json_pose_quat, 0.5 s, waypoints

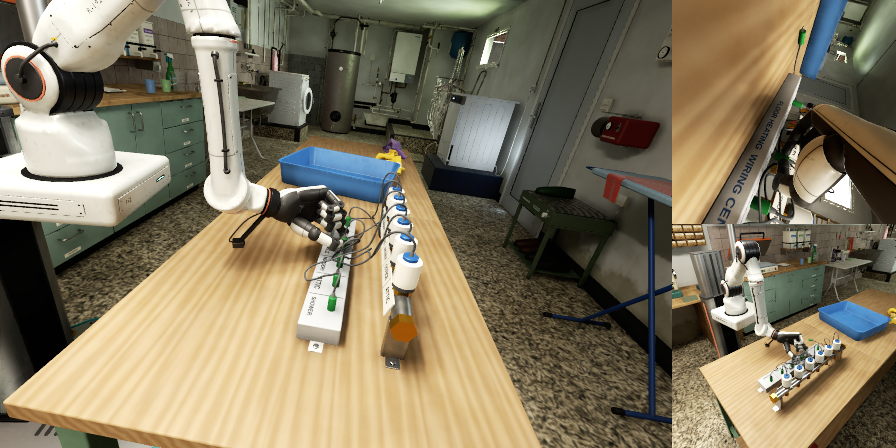R 660 -33 61, 86 -36 -37, 38 92 0, 0, tips 24 53 154, 26 81 156, 9 64 89, -14 62 79, -31 60 72. Base. Camera 538 -714 421, 12 90 -42, 99 -7 12
{"arm": {"position": [0.660, -0.033, 0.061], "rotation": [0.551, 0.160, 0.812, -0.111], "gripper": 0.000, "thumb": [0.024, 0.053, 0.154], "index": [0.026, 0.081, 0.156], "middle": [0.009, 0.064, 0.089], "ring": [-0.014, 0.062, 0.079], "little": [-0.031, 0.060, 0.072]}, "base": [0.000, 0.000, 0.000]}

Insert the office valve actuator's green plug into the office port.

{"arm": {"position": [0.660, -0.034, 0.054], "rotation": [0.549, 0.161, 0.813, -0.111], "thumb": [0.030, 0.080, 0.138], "index": [0.032, 0.055, 0.140], "ring": [-0.014, 0.062, 0.080]}}
